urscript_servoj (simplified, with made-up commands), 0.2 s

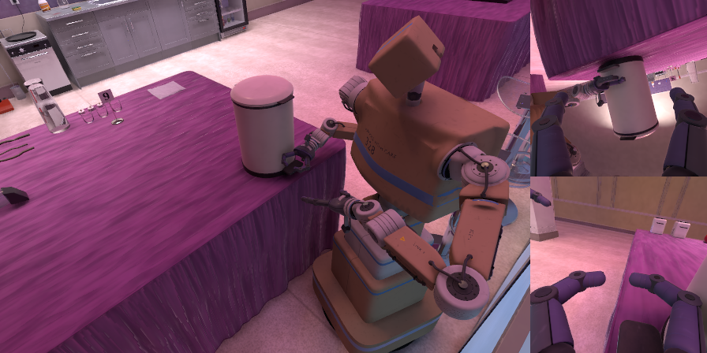R joints -30 2 42 131 -62 12 108, 320 -267 856, 86 51 -4, 52 -85 11, 26, tips 0 -23 130, 0 20 130. L joints 70 42 -82 132 -28 -12 -27, 299 -19 905, 9 -90 -42, 98 1 20, 126, tips 0 74 146, 0 -74 147. Torso joints 396. Camera 695 650 1654, -22 -73 -64, -93 35 -9
right: servoj([-0.5310, 0.0398, 0.7356, 2.2897, -1.0757, 0.2136, 1.8881])
right: rq_move(202)
right: set_thumb([0.000, -0.023, 0.130])
right: set_index([0.000, 0.020, 0.130])
left: servoj([1.2297, 0.7339, -1.4381, 2.3078, -0.4902, -0.2171, -0.4695])
left: rq_move(0)
left: set_thumb([0.000, 0.074, 0.146])
left: set_index([0.000, -0.074, 0.147])
set_torso([0.396])

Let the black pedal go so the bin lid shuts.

right: servoj([-0.5374, 0.0766, 0.7828, 2.2673, -1.0647, 0.2428, 1.9138])
right: rq_move(194)
right: set_thumb([0.000, -0.024, 0.131])
right: set_index([0.000, 0.024, 0.130])
left: servoj([1.2298, 0.7323, -1.4383, 2.3081, -0.4906, -0.2184, -0.4686])
